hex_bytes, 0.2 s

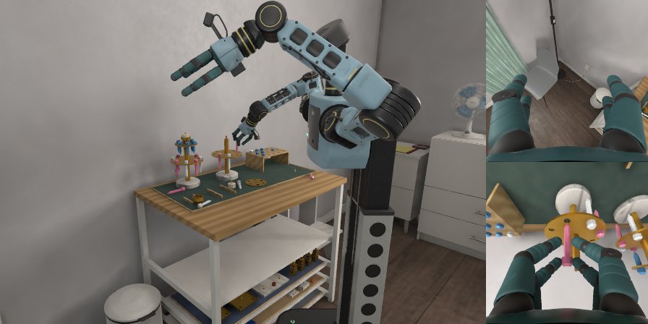R -19 383 1710, -41 77 49, -76 1 -65, 13, tips 18 -15 131, 19 14 131, -19 16 132, -19 -16 131. L -123 39 774, -84 54 1, 1 0 100, 112, tips 19 66 131, 19 -66 131, -19 -66 131, -19 66 131. Base. Camera 606, 0 28 96, 100 0 0

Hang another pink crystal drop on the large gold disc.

8A08068C67F9806806E1D80080080080080080080080080080080F7F9800800800800800800000800800800800800800800800800800800800800800800
